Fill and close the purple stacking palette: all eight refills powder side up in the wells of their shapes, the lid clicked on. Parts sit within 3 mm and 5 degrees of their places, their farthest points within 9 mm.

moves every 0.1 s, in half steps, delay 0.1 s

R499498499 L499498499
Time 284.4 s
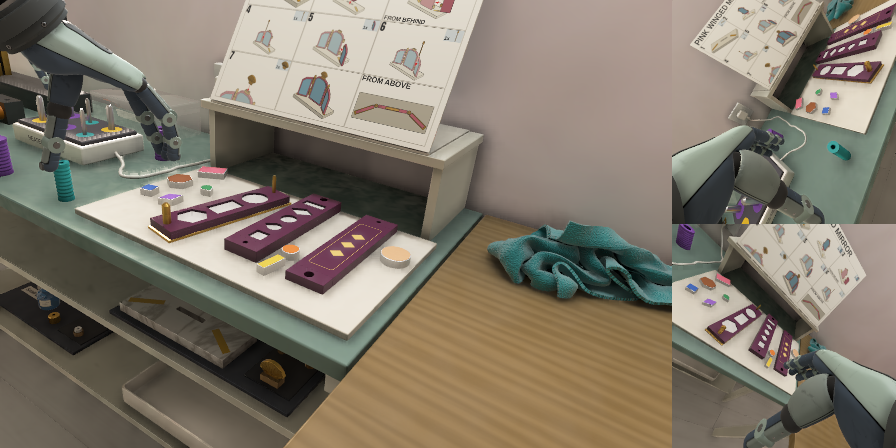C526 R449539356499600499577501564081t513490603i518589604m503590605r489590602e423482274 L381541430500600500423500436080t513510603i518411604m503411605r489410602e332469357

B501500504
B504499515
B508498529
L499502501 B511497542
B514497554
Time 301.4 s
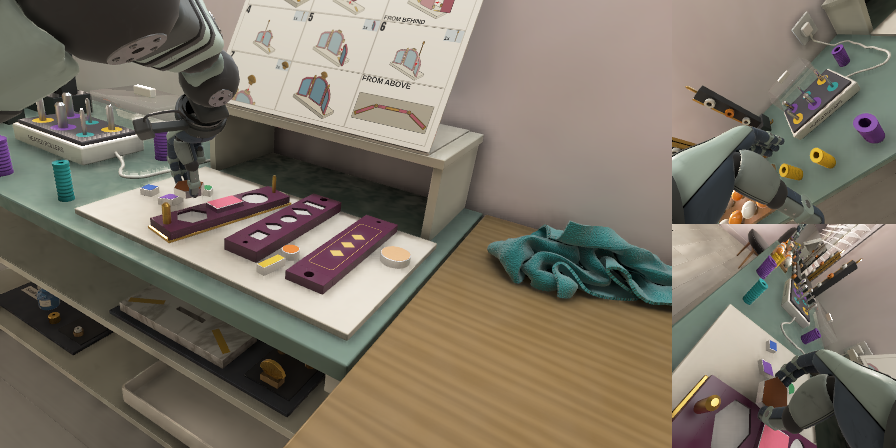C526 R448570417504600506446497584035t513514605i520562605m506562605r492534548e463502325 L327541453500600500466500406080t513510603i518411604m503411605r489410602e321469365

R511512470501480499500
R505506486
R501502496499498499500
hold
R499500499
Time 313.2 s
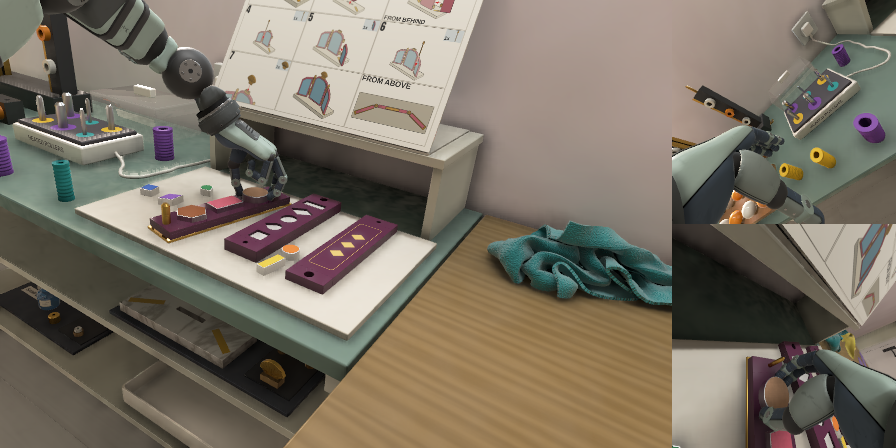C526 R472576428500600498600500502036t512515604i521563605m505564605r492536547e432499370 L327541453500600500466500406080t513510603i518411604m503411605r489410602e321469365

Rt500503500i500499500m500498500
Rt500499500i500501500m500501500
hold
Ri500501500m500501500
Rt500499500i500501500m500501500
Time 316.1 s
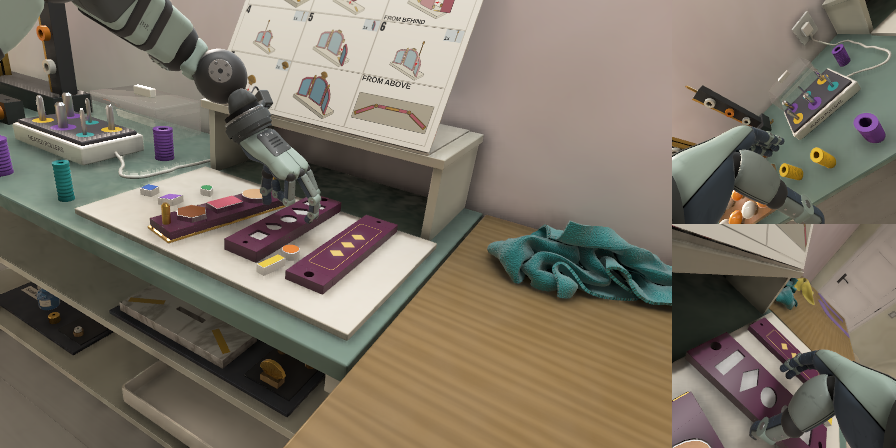C526 R487573410507599512584501447068t512499604i520579605m506579605r492534555e435496366 L327541453500600500466500406080t513510603i518411604m503411605r489410602e321469365

R487484502499482501500t500509500i500492500m500492500
R478482507496468502500t500511500i500490500m500490500
R469482510496452502500t500511500i500489500m500489500
R461486514494438500500t500511500i500489500m500489500
R454492518492426500500t500510500i500489500m500489500
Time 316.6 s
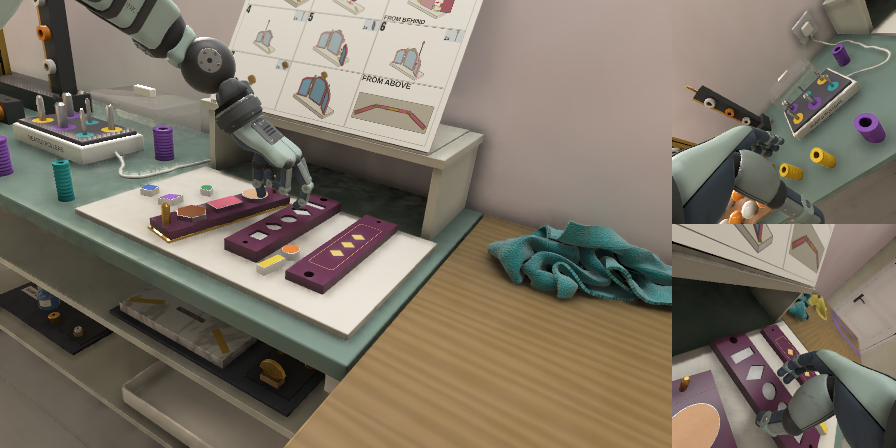C526 R483570412502599510595501469045t512511604i520568605m505568605r492534555e434490360 L327541453500600500466500406080t513510603i518411604m503411605r489410602e321469365

R450498520492422500500t500510500i500489500m500489500
R450500520493422499500t500509500i500495500m500494500
R453504520494424497500t500503500i500494500m500494500
R456508517493432496500t500503500
R465508512494446497500t500502499i500498499m500498499
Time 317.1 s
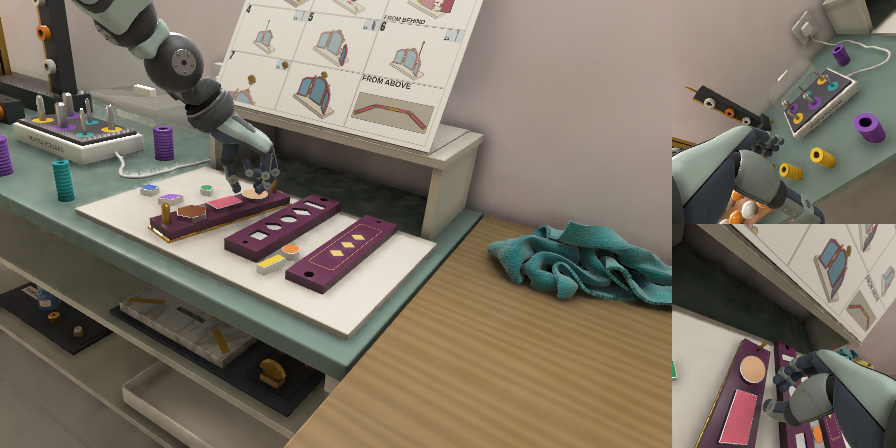C526 R470570417498600503592501540018t513524605i520555606m505555606r492534555e436483349 L327541453500600500466500406080t513510603i518411604m503411605r489410602e321469365

R475508510497460497500t501507498i499496499m500496498r500500499
R485506505499478499500t500502500i500499500m499500500r500500501
R494502500500492500500t500502500i500498500m500498500r499500500
Rt500505499i500497499m500497499r500500498
R499498499500500500500t500499500i500501500m500501500r500500501
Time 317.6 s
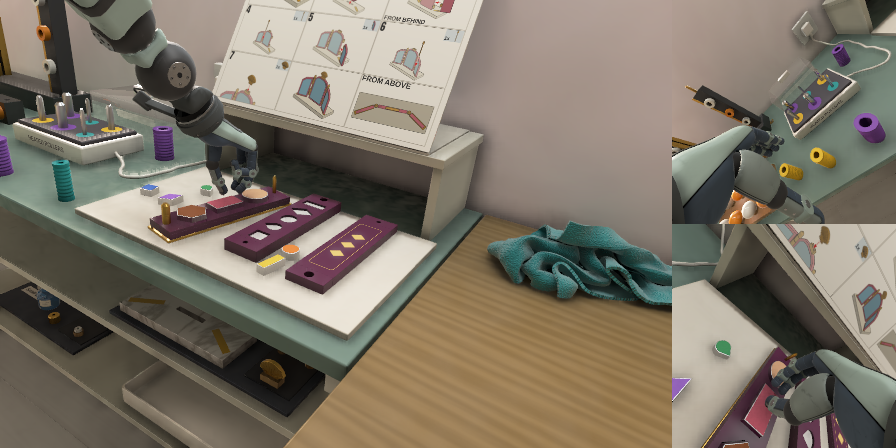C526 R464572420499600499574501567011t513528604i520551605m505551605r492534555e438483346 L327541453500600500466500406080t513510603i518411604m503411605r489410602e321469365

Rr500500501
R499500499m500503501
Rt500498501
hold
hold
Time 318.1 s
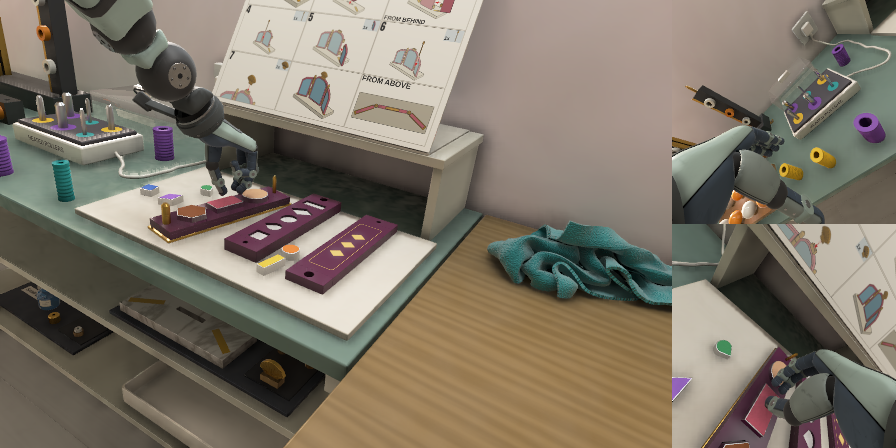C526 R464572420499600499574501567013t513526604i520552605m505552605r491534556e438483346 L327541453500600500466500406080t513510603i518411604m503411605r489410602e321469365

R499500499
R499504499
R500508497
R500510497499500501500
R501504501
R504500504
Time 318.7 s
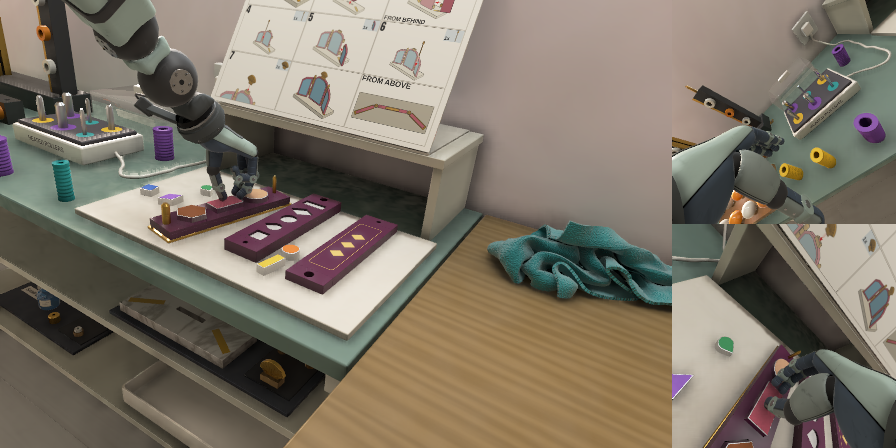C526 R464574420499600498574502567013t513526605i520552605m505552605r491534556e439484347 L327541453500600500466500406080t513510603i518411604m503411605r489410602e321469365

R506498505
R506498505
R506498505
R503492503
R500490500
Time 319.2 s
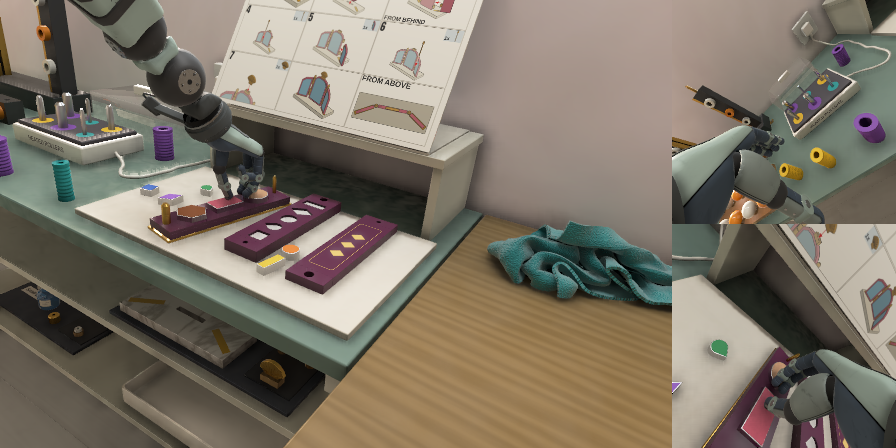C526 R466574421499600498574502567013t513526605i520552605m505552605r491534556e439485348 L327541453500600500466500406080t513510603i518411604m503411605r489410602e321469365

R499492499
hold
hold
R497496500i500501500
R499492499t500496500i500504500m500504500
R499486499t500494500i500506500m500506500
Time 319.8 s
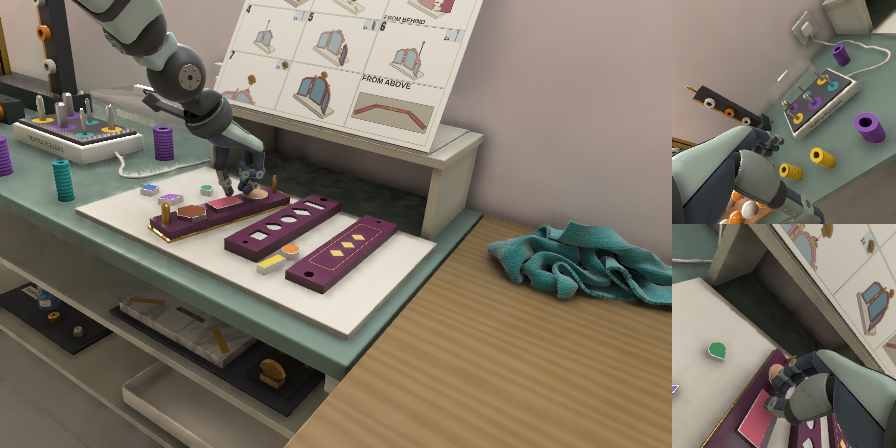C526 R466572421499600498574502567013t513526605i520552605m505552605r491534556e439485347 L327541453500600500466500406080t513510603i518411604m503411605r489410602e321469365

R497482497
R497482497
R499488499
hold
hold
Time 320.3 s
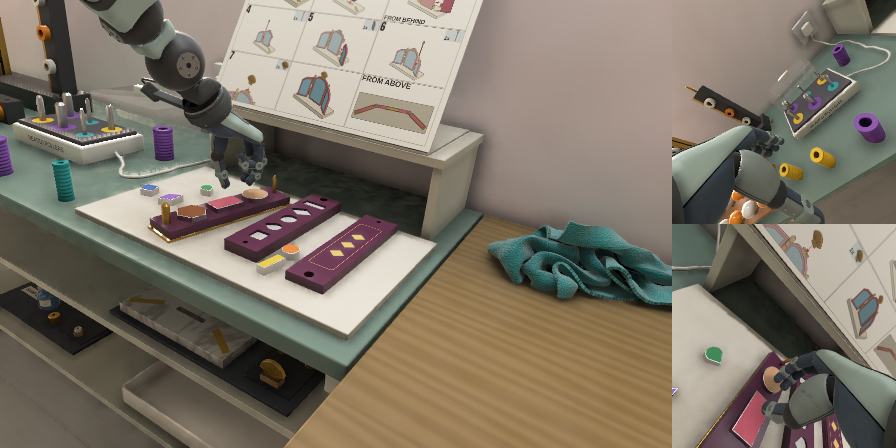C526 R466569421499600498574502567025t513521605i520558605m505558605r491534556e438483346 L327541453500600500466500406080t513510603i518411604m503411605r489410602e321469365

hold
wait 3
R504498496501506499500t500497500i500503500m500503500
R509500492503516500500t500493500i500507500m500507500
R516502488503534503500t500490500i500510500m500510500
R525504484504548504500t500489500i500511500m500511500e498510523
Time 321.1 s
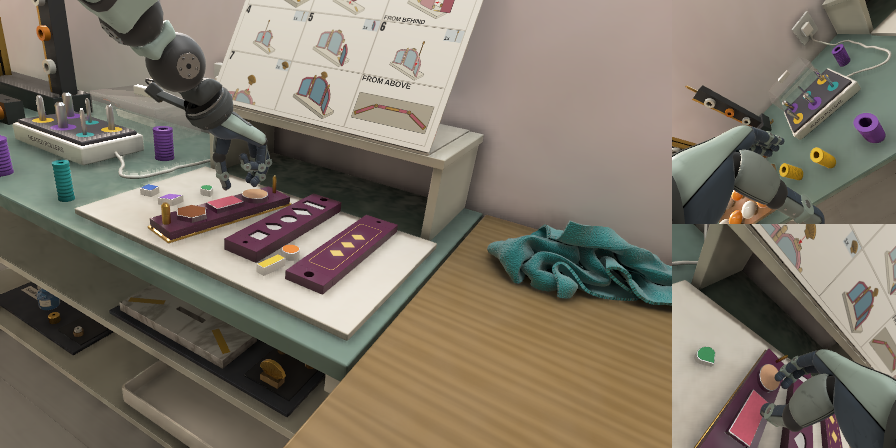C526 R468569420498600500580502560033t513517605i520562605m505563605r491534556e438483346 L327541453500600500466500406080t513510603i518411604m503411605r489410602e321469365

R534504480506562503500t500488500i500511500m500511500e497516530
R541508475507574501500t500488500i500511500m500511500e492520539
R542508474509578502500t500491500i500509500m500508500e490524544
R542506474508578500500i500505500m500505500
R541506475507576498500
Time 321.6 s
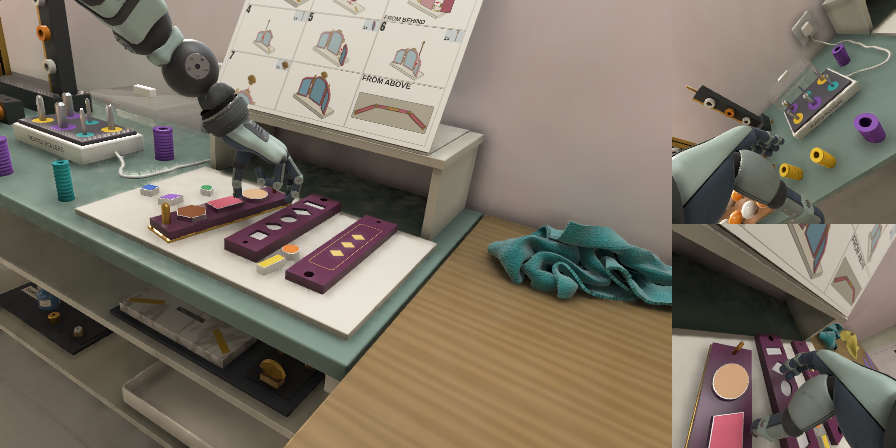C526 R478571414498600507600502499066t513500605i520579605m505578605r491534556e437487355 L327541453500600500466500406080t513510603i518411604m503411605r489410602e321469365

R536508478507568498500
R527506481505554497500
R520504486504540498500
R511502491501522499500
R504500496501508499500
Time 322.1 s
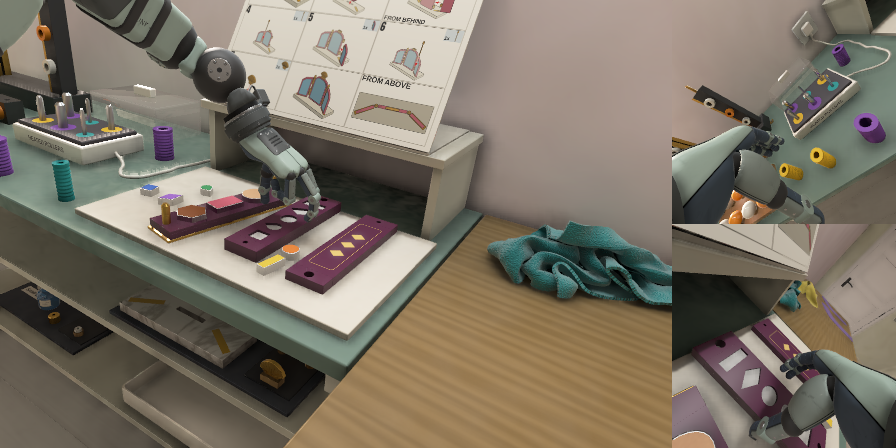C526 R487573410506599512586501448068t512499605i520579605m505579605r491534556e435496365 L327541453500600500466500406080t513510603i518411604m503411605r489410602e321469365

R500498497501502499500
R499498499
hold
R499500499
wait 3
R499506499
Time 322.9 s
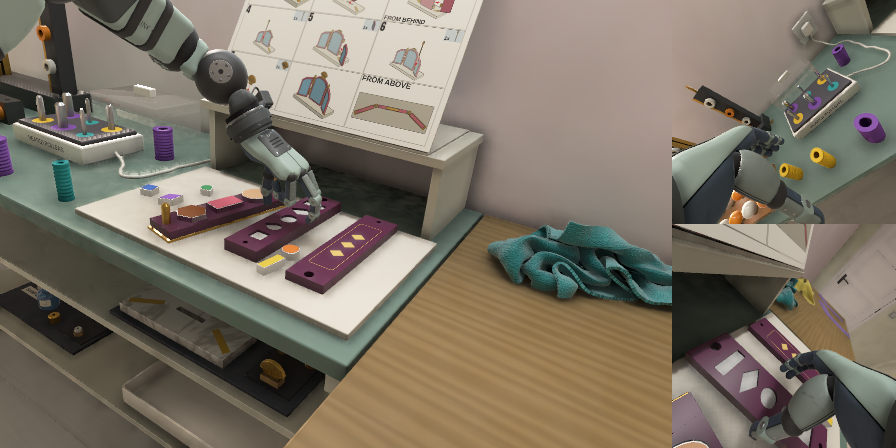C526 R487573410507599512585501447068t512499605i520579605m505579605r491534556e435497366 L327541453500600500466500406080t513510603i518411604m503410605r489410602e321469365

R499514499
R499520499
R499520499t500501500i500498500m500498500
R498516496t500504500i500496500m500496500
R498510496t500506500i500494500m500494500
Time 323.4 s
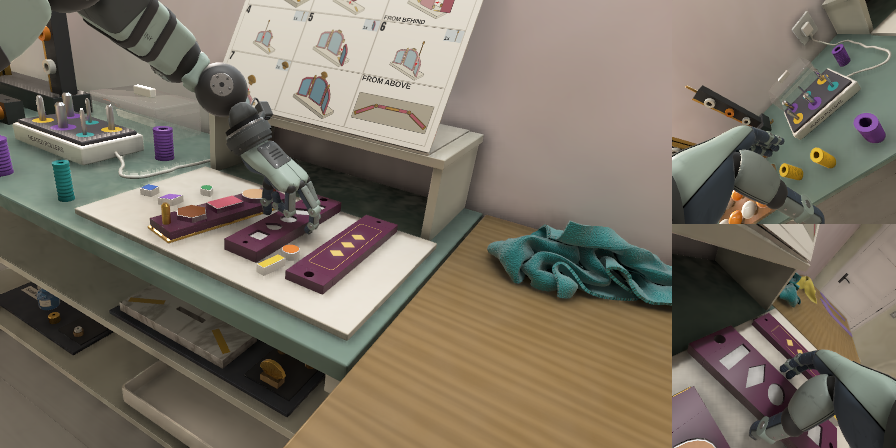C526 R487578410507599512585501447066t512500605i520578605m505579605r491534556e436498366 L327541453500600500466500406080t513510603i518411604m503411605r489410602e321469365

R499502499t500508500i500492500m500492500
Rt500510500i500491500m500491500
Rt500511500i500490500m500489500
Rt500504500i500498500m500498500
Rt501516499i499494500m500495499r500500498
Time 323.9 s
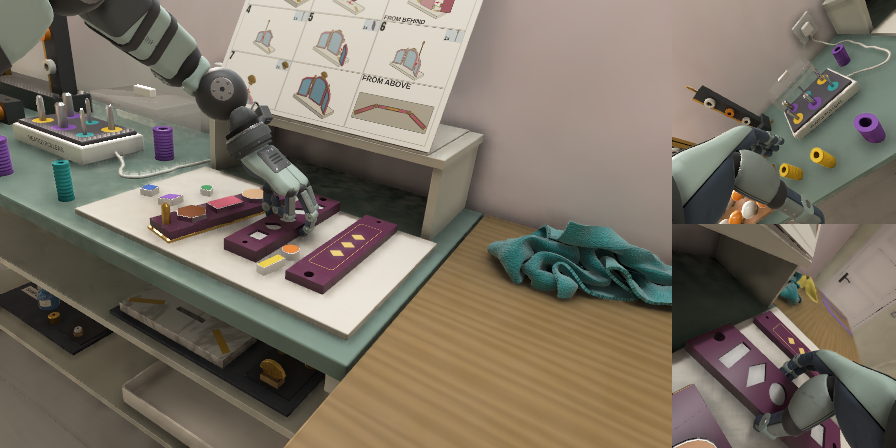C526 R487579410507599512585501447052t512506605i520570605m505570606r491534556e436499367 L327541453500600500466500406080t513510603i518411604m503411605r489410602e321469365

Rt502528496i499489499m500490497
Rt502530495i499487499m499487497r500500497
Rt502530494i499484498m499485496
R499488499r500500498
R497476497r500500498
R496456496500492500500r500500498
R493442496500482500500
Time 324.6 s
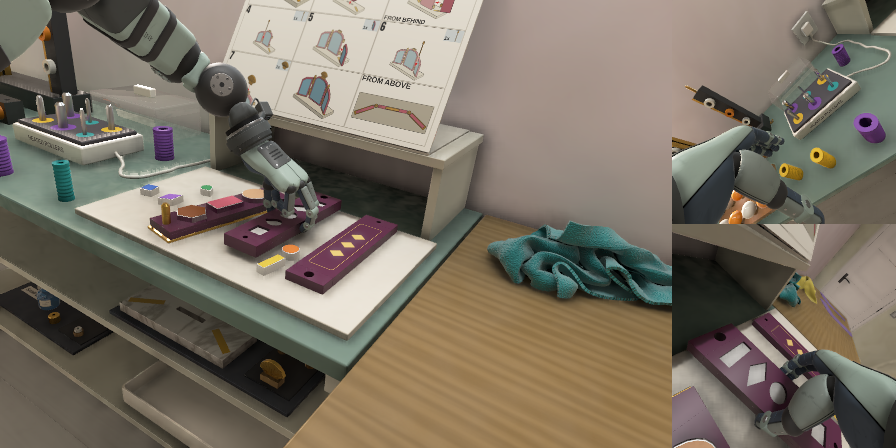C526 R487577410507599512585501447050t513508605i520570605m505570605r491534552e436498366 L327541453500600500466500406080t513510603i518411604m503410605r489410602e321469365

R486438495500466500500r500501498
R478448494500452500500
R474466496500436500500
R474482496500424500500r500501498
R473492497501420499500
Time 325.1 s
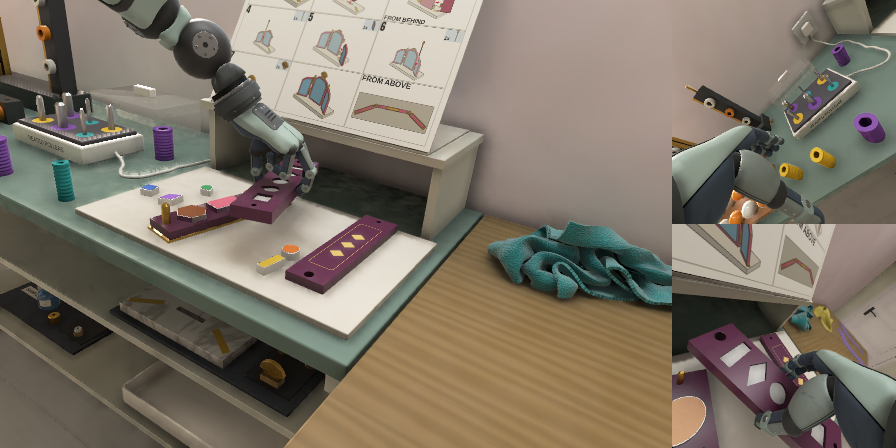C526 R484564409502599513597501476050t513508605i520570605m505570605r491535549e436485351 L327541453500600500466500406080t513510603i518411604m503411605r489410602e321469365

R472496499501420499500
R473496500500418500500e546508421
R473496503500418500500
R475498504500418500500
R475498504500418500500
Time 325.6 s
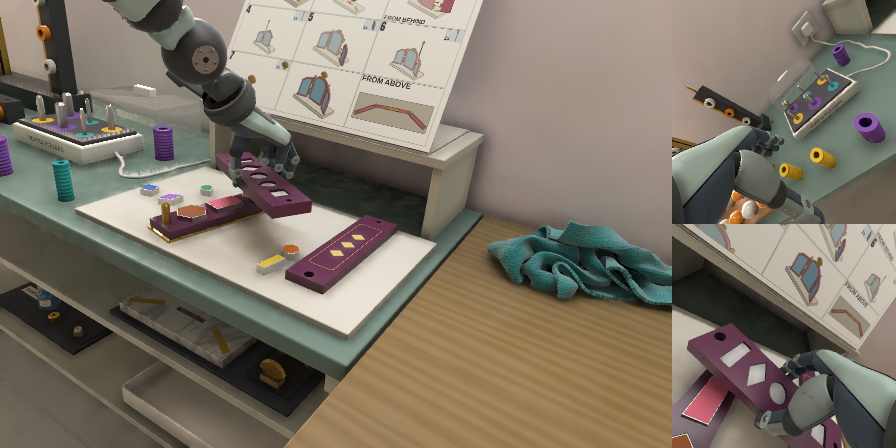C526 R475563409491599511582501558050t513508605i520570605m505570605r491536547e447484328 L327541453500600500466500406080t513510603i518411604m503411605r489410602e321469366

R475498507500418500500
R476496508500418500500
R475496510499418499500
R477498511500418497500
R478498513501418499500
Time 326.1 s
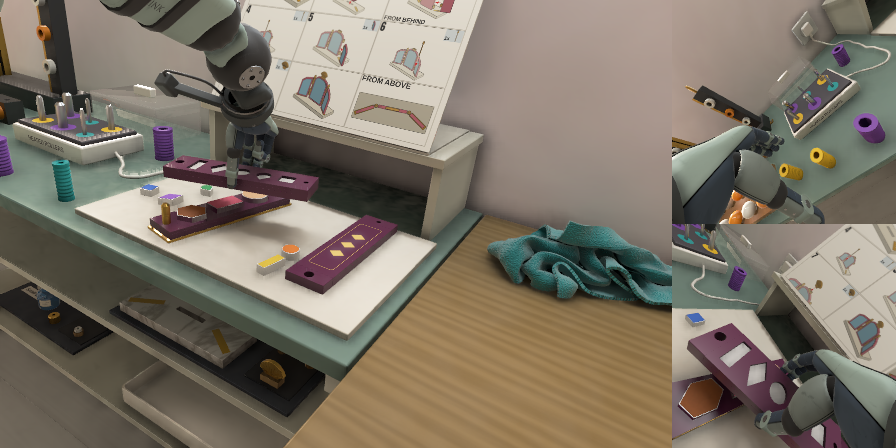C526 R469563412485599501516502599050t513508605i520570605m505570605r491536547e455490322 L327541453500600500466500406080t513510603i518411604m503411605r489410602e321469366

R478498513500420500500
R477498514500422500500
R480500514500428500500
R484506509500444500500
R486510506500460500500
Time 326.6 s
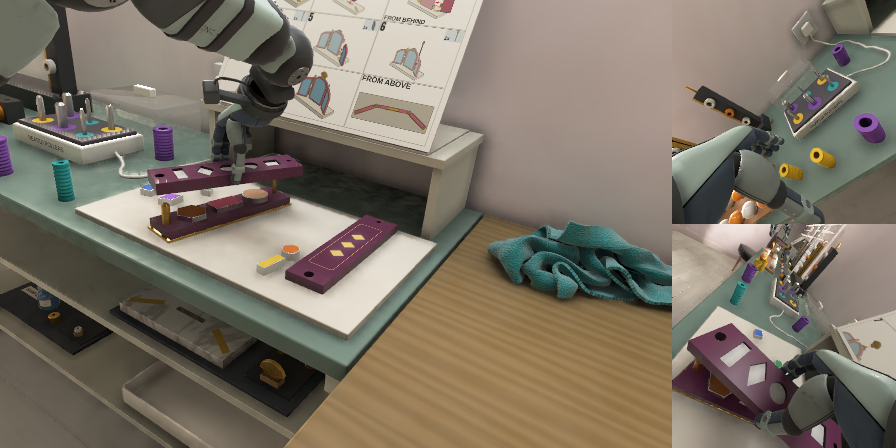C526 R464563416488599491444501583050t513508605i520570605m505570605r491536547e456496336 L327541453500600500466500406080t513510603i518411604m503411605r489410602e321469365

R492510503500478500500
R496508502499490499500
R497504500
hold
R497498497
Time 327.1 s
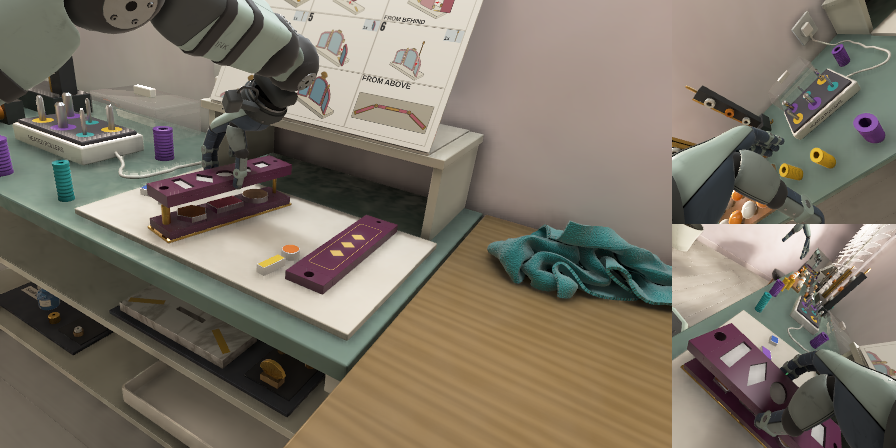C526 R462566417491599488428501569050t513508605i520570605m505570605r491536547e456499343 L327541453500600500466500406080t513510603i518411604m503411605r489410602e321469365

hold
hold
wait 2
R497498500
R499500501499500501500
R499504501
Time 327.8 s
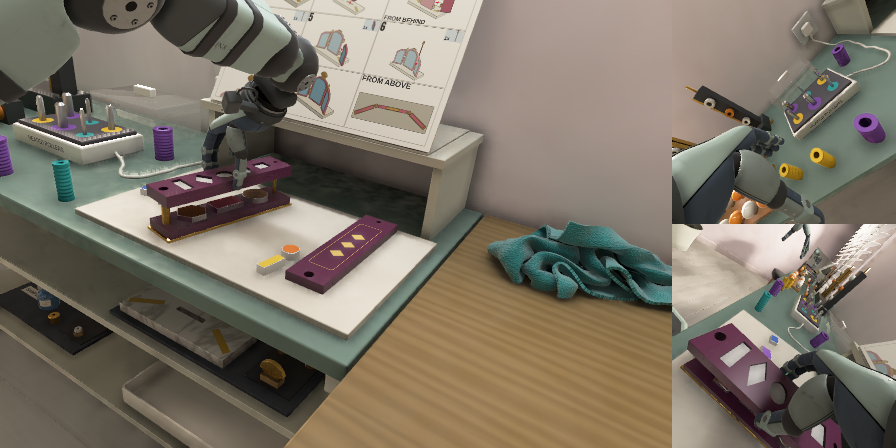C526 R462566417490599488428501570050t513508605i520570605m505570605r491536547e456499343 L327541453500600500466500406080t513510603i518411604m503411605r489410602e321469365

R499506499499500501500
R497508497
R497508497
R499508499
R497508500
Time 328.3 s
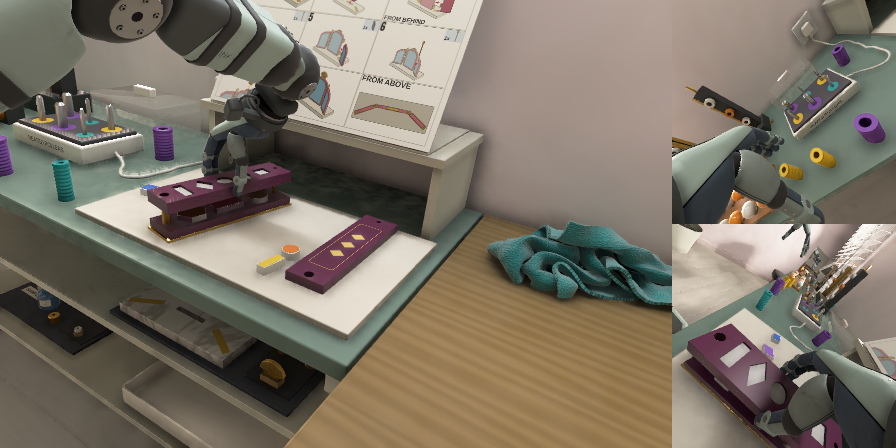C526 R462569417489599487428501570050t513508605i520570605m505570605r491536547e456501344 L327541453500600500466500406080t513510603i518411604m503411605r489410602e321469365

R497508500
R497508497t501529494m501485497r500501499
R497510497
R499510499
R499508499
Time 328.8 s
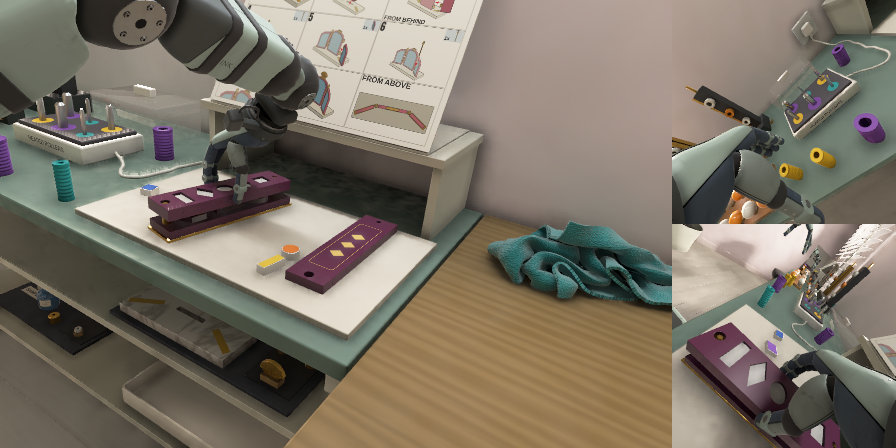C526 R462572417489599487428501570050t512508605i520570605m506570605r491536547e457502345 L327541453500600500466500406080t513510603i518411604m503411605r489410602e321469365

R499508499t501527495i498486498m499487497
R497508497t500512499i499494500m500494499
R497506497t500499500i501500500m501500500
R497504500i501501500m500501500
R497502500i500501500
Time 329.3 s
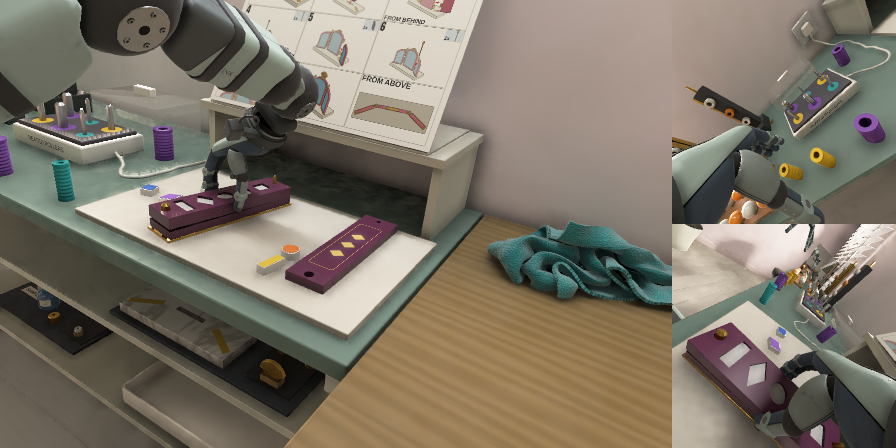C526 R462575417489599487428501570053t513506605i520571605m507571605r491537546e457503345 L327541453500600500466500406080t513510603i518411604m503411605r489410602e321469365

R497500497t499500500m500501500
Rt500499500i500502500m500502500
Rt500494500i500506500m500506500r500499501
Rt500495500i500507500r500498505
Rt500497500i500504500m499503500r500498505
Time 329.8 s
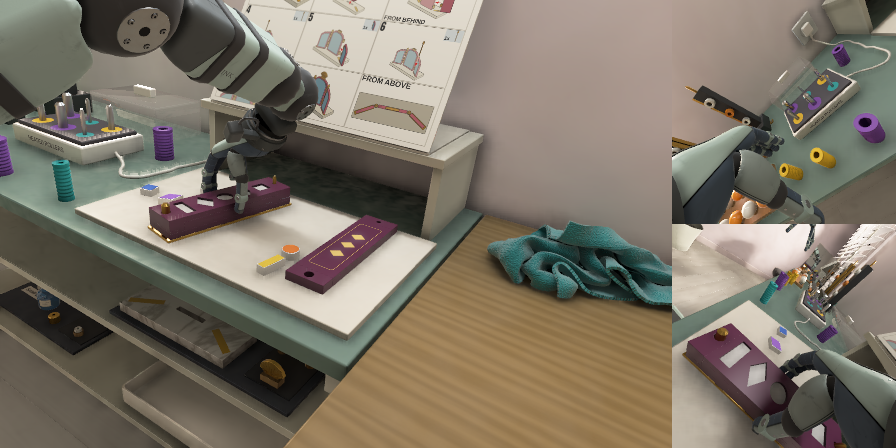C526 R462575417489599487428501570061t512502605i520576606m506576605r491536547e457503345 L327541453500600500466500406080t513510603i518411604m503411605r489410602e321469365

Ri499500500r500498506
Rt500501500i500499500r500499504
R497492500i500499500r500500503
R497484500r500500502
R492470500501498499500
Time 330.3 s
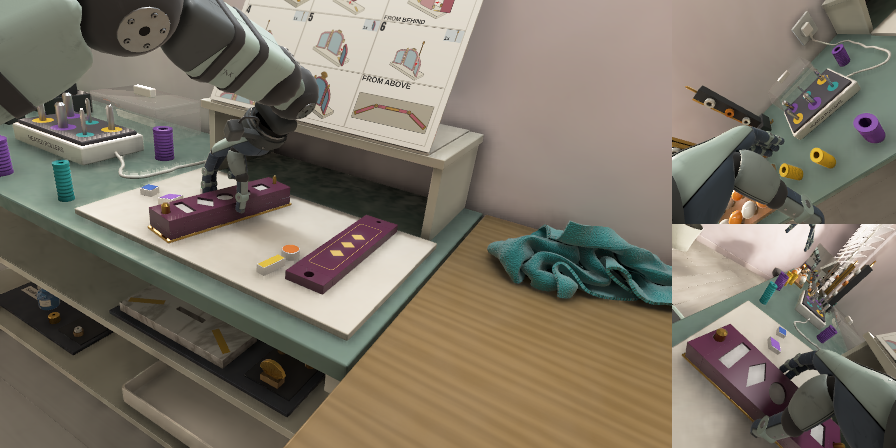C526 R462575417489599487428501570064t512501605i520578606m505578605r491534554e457503345 L327541453500600500466500406080t513510603i518411604m503411605r489410602e321469365

R482460502503494497500
R464464508505490497500t500503500i500497500m500496500
R445478513508486494500t500507500i500493500m500493500
R430496518509482492500t500510500i500490500m500490500
R422508521511478491500t500511500i500489500m500489500
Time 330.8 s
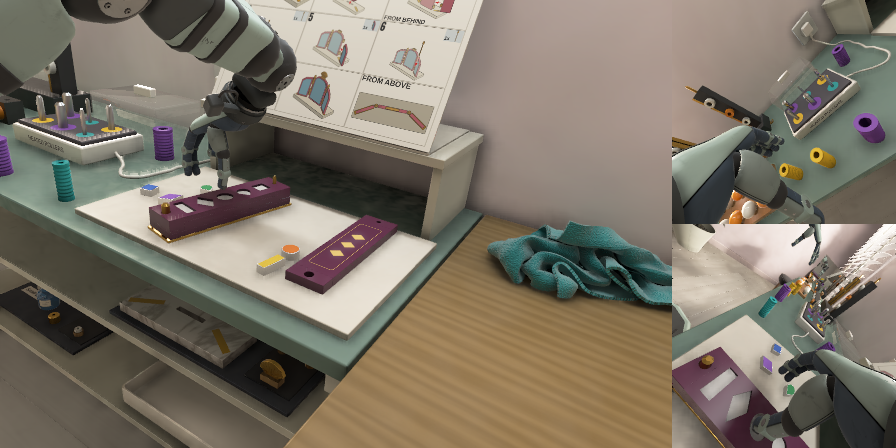C526 R453567420494599491422501563055t512505605i520573606m505573605r491534555e454498345 L327541453500600500466500406080t513510603i518411604m503411605r489410602e321469365

R430520518511480494500t500510500i500490500m500493500e486496519
R445528513510484495500t500503500i500495500m500495500e492504517
R466528508505490497500t500503500i500497500m500496500e495508517
R485518502t500500499i500498500m500498500
R493508499t501509499i499494499m500495499r500500499
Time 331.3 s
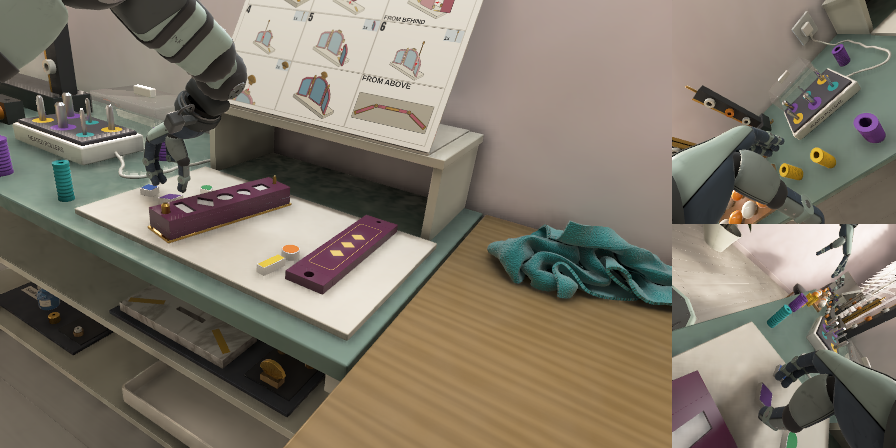C526 R439574424500600498414501551035t513515605i520562606m505562606r491534555e450496349 L327541453500600500466500406080t513510603i518411604m503411605r489410602e321469365

R497502497t500501500i500499500m500499500r500500501
Rt500501500i500501500
Rr500500501
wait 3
R499504499501500499500
R499512499
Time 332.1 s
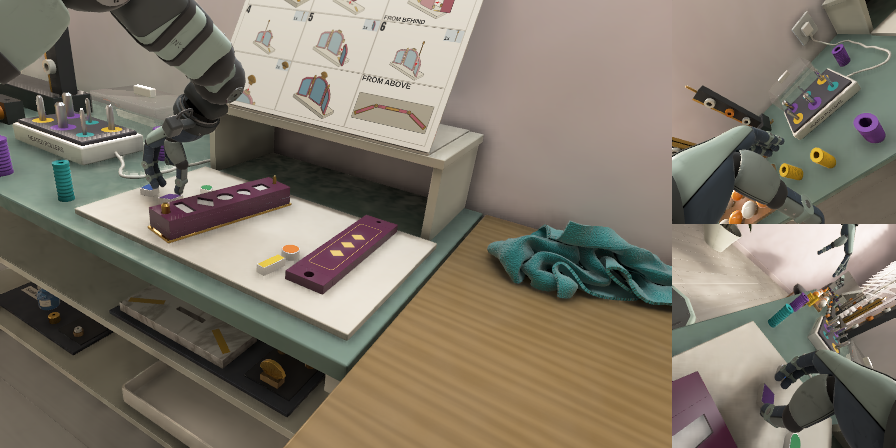C526 R439575424500600498414501551030t513518604i520561605m505561605r491534556e450496350 L327541453500600500466500406080t513510603i518411604m503411605r489410602e321469365

R499516499
R499518499t500501500i500498500m500498500
R499512499i500499500m500499500
R499506499t500505499i500497499m500497499r500500499
Rt500501500i500498500m500498500
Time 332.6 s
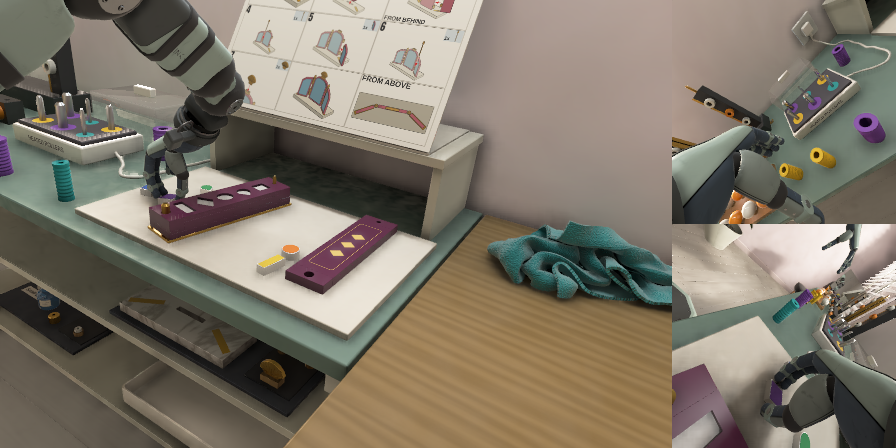C526 R439579424500600499414501551029t513518604i520560605m505560605r491534556e450498351 L327541453500600500466500406080t513510603i518411604m503411605r489410602e321469365

Rt500503500i500495500m500495500
Rt500502500
Rt500503501i500495500m500495500
Rt500503501i500495500m500495500r500500501
Rt500499500i500495500m500495500
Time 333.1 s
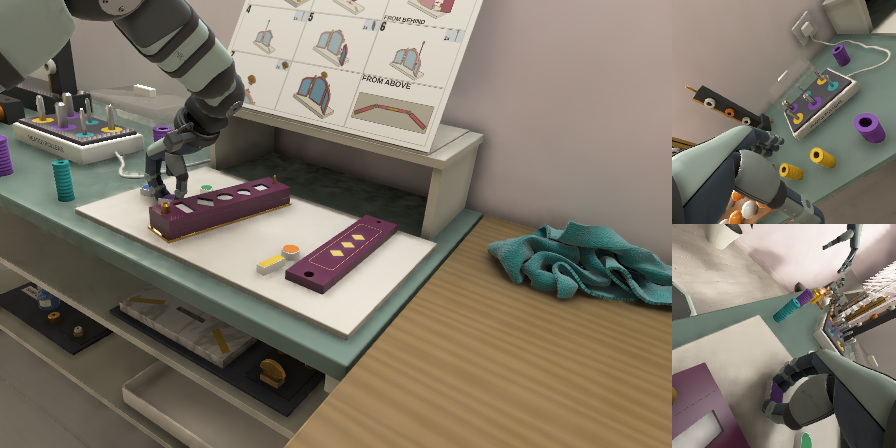C526 R439579424500600499414501551020t513522604i520555605m505554605r491534555e450498351 L327541453500600500466500406080t513510603i518411604m503411605r489410602e321469365

Rt500503499i500499499m500499499
Rt500509498i499498499m500498498r500500498
Rt501515496i499497498m500497497
Rm500495498r500500497
R499494499i499494499m500494498
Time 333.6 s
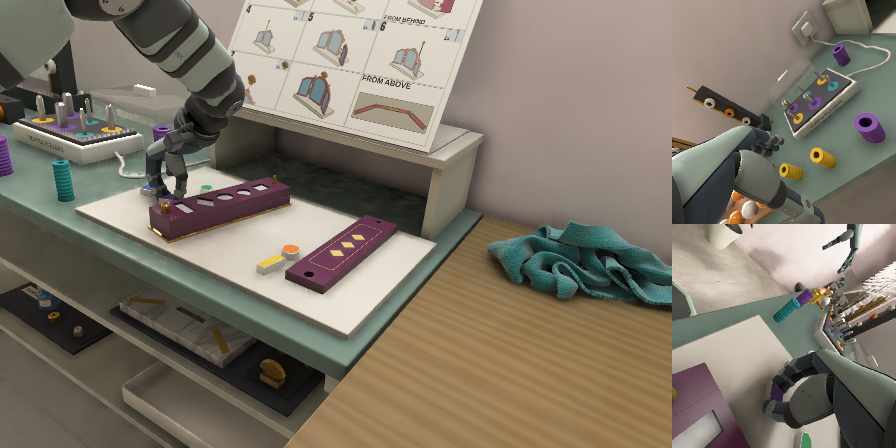C526 R439579424500600499414501551018t513523604i520553605m505553605r491534555e450498351 L327541453500600500466500406080t513510603i518411604m503411605r489410602e321469365

R499488499t501511497r500500498
R501478496500506500500i499493498r500500498
R505470494500516500500m499493498r500500498
R513462488499532501500
R521458479499546504500r500500498
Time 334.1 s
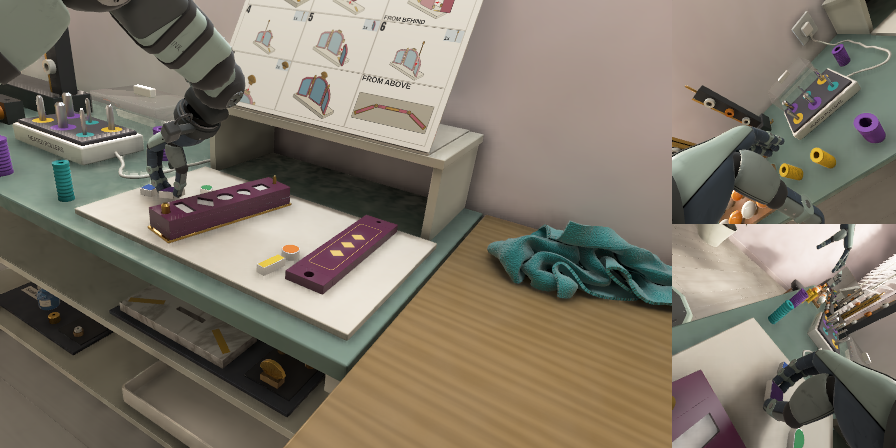C526 R440575424500600499417501556017t513524604i519553605m506553605r491534551e450496348 L327541453500600500466500406080t513510603i518411604m503411605r489410602e321469365

R528464474499560504500
R532472473499570504500
R535484470500574506500r500501498
R535492470502576507500
R532500473503572505500
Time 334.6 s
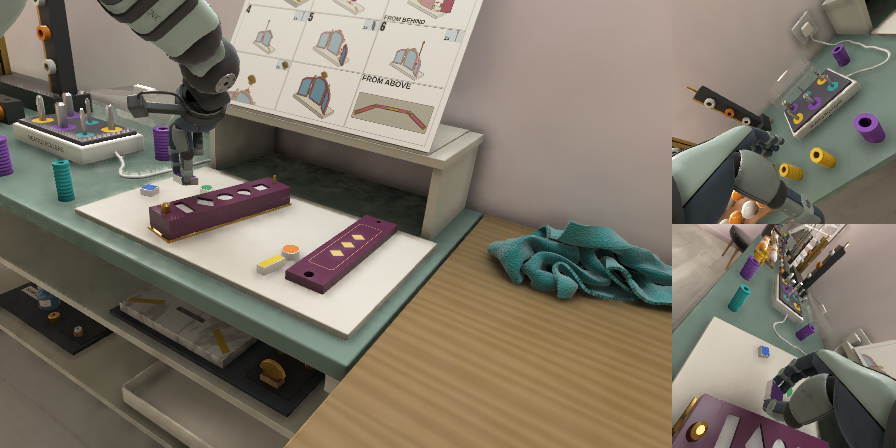C526 R448567417495600499462499593017t513524604i519553605m505553605r491534549e453490331 L327541453500600500466500406080t513510603i518411604m503411605r489410602e321469365

R528504474502566504500e502496464
R523508477502552504500r500501499
R516508485501538501500
R508506491500522500500
R501502496500508500500
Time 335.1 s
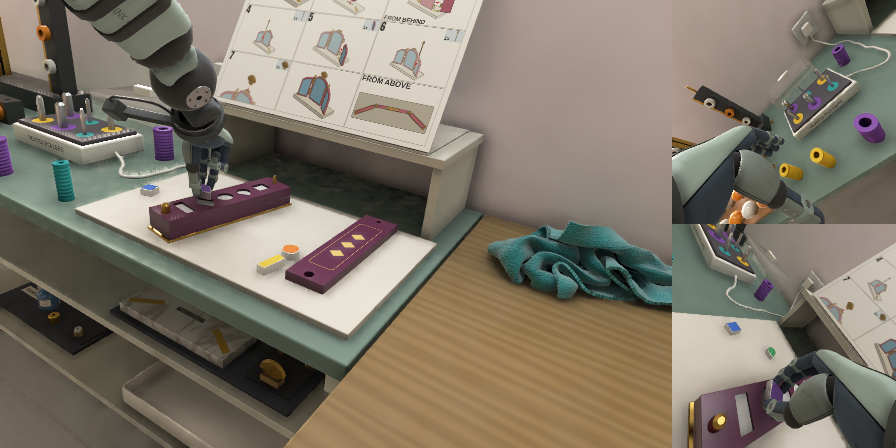C526 R455569411492600505518496598017t513524604i519553605m505553605r491535547e453488321 L327541453500600500466500406080t513510603i518411604m503411605r489410602e321469366

hold
R499500499
hold
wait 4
R497498500
R497500500501496499500
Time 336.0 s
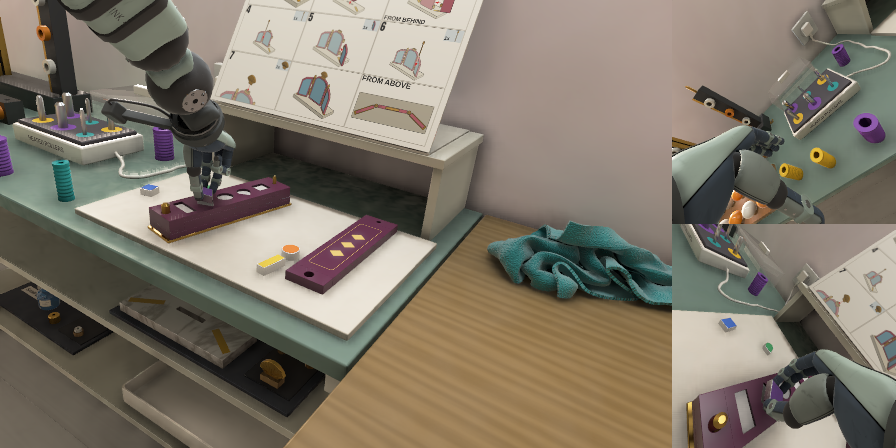C526 R456570411492600505521496598017t513524604i519553605m505553605r491536547e453488321 L327541453500600500466500406080t513510603i518411604m503411605r489410602e321469365

R497502500503494497500
R497506500
R499506499
R501502496
R498500496496500496500
